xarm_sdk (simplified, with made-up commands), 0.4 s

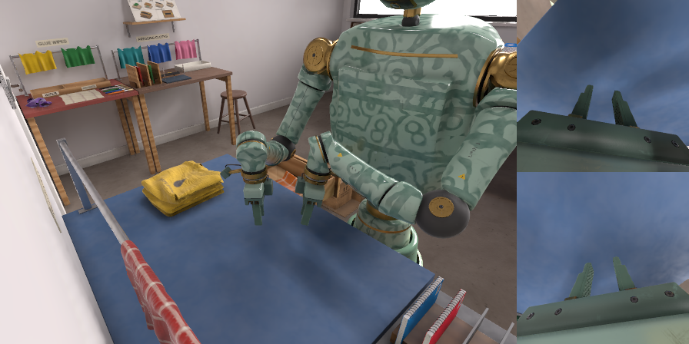R 417 -174 832, 0 7 -100, -76 -65 -5, 35. L 327 -82 834, 15 -12 -98, 76 65 3, 35. Base. Camera 870 353 1376, -57 -65 -50, -74 67 -4
right.set_servo_cartesian([416.9, -174.5, 832.1, -177.4, 3.4, -49.3])
right.set_gripper_position(274)
left.set_servo_cartesian([326.8, -82.3, 833.9, 178.1, 10.6, 130.4])
left.set_gripper_position(271)
base.move(0.0, 0.0, 0.0)

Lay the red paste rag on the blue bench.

right.set_servo_cartesian([437.8, -164.7, 862.9, -169.5, -1.6, -57.6])
left.set_servo_cartesian([371.5, -36.7, 864.9, 170.6, 12.9, 122.4])
